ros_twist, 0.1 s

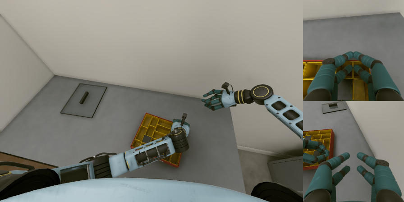R 501 -272 182, 31 68 -67, 91 -42 0, 15, tips 19 -16 131, 19 16 131, -19 16 131, -19 -16 131. L 404 -148 74, 64 -23 -74, -32 -95 2, 0, tips 19 6 131, 19 -7 130, -19 -9 131, -19 6 131. Base. Head 3 56. Camera 124 1 707, 56 3 -83, 5 -100 0

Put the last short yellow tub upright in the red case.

right_twist: {linear: {x: 0.000, y: 0.000, z: 0.000}, angular: {x: 0.00, y: 0.00, z: 0.00}}
right_gripper: {position: 0.015}
right_thumb: {thumb_x: 0.000, thumb_y: 0.000, thumb_z: 0.000}
right_index: {index_x: 0.000, index_y: 0.000, index_z: 0.000}
right_middle: {middle_x: 0.000, middle_y: 0.000, middle_z: 0.000}
right_ring: {ring_x: 0.000, ring_y: 0.000, ring_z: 0.000}
left_twist: {linear: {x: -0.002, y: -0.005, z: -0.016}, angular: {x: 0.00, y: 0.00, z: 0.00}}
left_gripper: {position: 0.000}
left_thumb: {thumb_x: 0.000, thumb_y: 0.043, thumb_z: 0.009}
left_index: {index_x: 0.000, index_y: -0.038, index_z: 0.004}
left_middle: {middle_x: 0.000, middle_y: -0.025, middle_z: 0.014}
left_ring: {ring_x: 0.000, ring_y: 0.033, ring_z: 0.018}
cmd_vel: {linear: {x: 0.000, y: 0.000}, angular: {z: 0.00}}
head: {pan: 0.00, tilt: 0.00}
